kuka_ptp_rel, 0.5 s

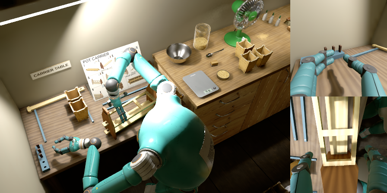R joints 121 63 -65 129 112 -94 -50, 349 -101 157, -2 -1 -100, -82 58 1, 126, tips 0 -76 145, 12 74 147, -12 74 147. L joints 68 44 -56 113 155 89 -5, 637 162 74, 96 24 -12, 24 -97 3, 22, tips 0 20 145, 12 -19 146, -12 -19 146. Torso joints 390. Base. Camera -124 805 1443, 20 -63 -75, -96 -28 -2

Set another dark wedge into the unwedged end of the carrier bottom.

R: PTP_REL {A1 -0.05, A2 -0.06, A3 -0.05, A4 -0.01, A5 -0.06, A6 0.03, A7 0.01}
L: PTP_REL {A1 3.16, A2 -23.87, A3 12.68, A4 -26.94, A5 -13.85, A6 9.99, A7 -6.76}
